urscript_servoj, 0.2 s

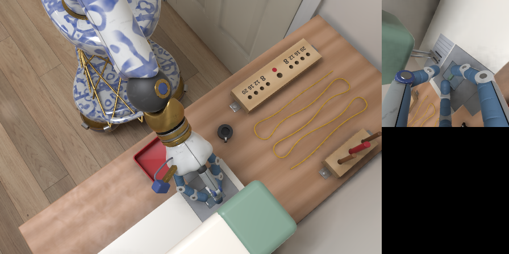R joints 0 30 7 101 57 5 114, 704 90 102, 71 19 -68, -65 -18 -74, 23, tips 0 -20 147, 17 10 146, -17 10 146. Torso joints 399. Base. Camera 754 22 747, -29 12 -95, 38 92 0
servoj([0.0011, 0.5159, 0.1218, 1.7643, 0.9954, 0.0836, 1.9904])
rq_move(214)
set_thumb([0.000, -0.020, 0.147])
set_index([0.017, 0.010, 0.146])
set_middle([-0.017, 0.010, 0.146])
set_torso([0.399])
set_base([0.000, 0.000, 0.0000])

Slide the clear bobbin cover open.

servoj([0.0146, 0.5170, 0.1383, 1.7681, 0.9980, 0.0759, 1.9819])
rq_move(230)
set_thumb([0.000, -0.014, 0.147])
set_index([0.013, 0.008, 0.146])
set_middle([-0.013, 0.008, 0.146])
